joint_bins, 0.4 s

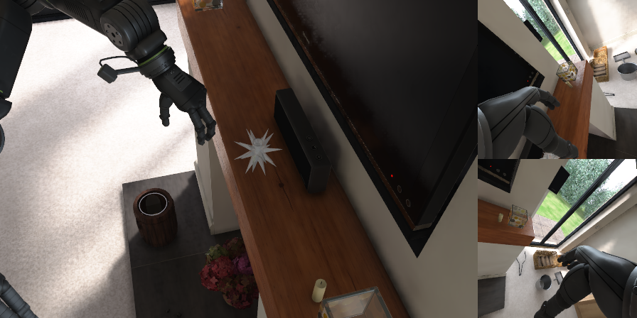R joints 155 14 -112 106 -66 70 -97, 410 30 1373, 0 0 -100, 100 0 0, 81, tips 13 -10 103, 18 89 104, 3 90 105, -11 90 102, -24 88 86. L joints 37 127 -25 119 116 -54 13, 376 429 1309, 0 0 -100, -100 -2 0, 69, tips 13 3 104, 20 -78 105, 5 -81 105, -9 -34 56, -18 -32 50. Torso joints 853. Camera 754 -23 1873, -34 58 -74, 86 51 0

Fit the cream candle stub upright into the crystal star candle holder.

128 128 128 129 128 128 128 255 128 128 128 128 128 128 128 128 128 128 128 128 128 128 128 49 118 167 116 86 159 182 162 128 122 128 128 130 128 128 133 128 128 128 128 128 128 128 129
